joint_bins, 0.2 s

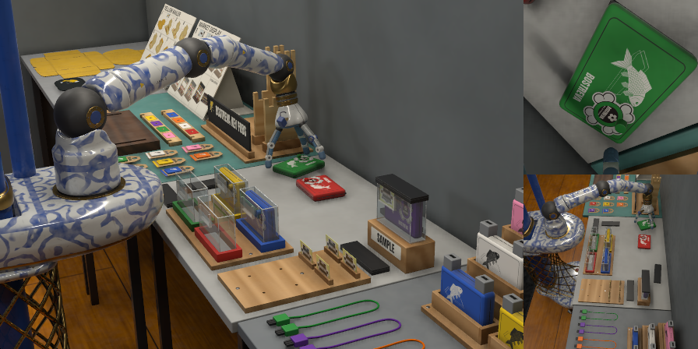R joints -26 74 -6 38 -10 70 -83, 671 209 37, 9 -24 -97, -35 90 -26, 142, tips 0 -88 143, 76 44 143, -76 44 144. Torso joints 548. Base. Camera -210 -1692 780, 35 87 -35, 92 -39 -4

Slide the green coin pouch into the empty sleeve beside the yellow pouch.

128 131 128 126 128 128 128 255 128 128 128 128 128 128 128 128 128 128 128 128 128
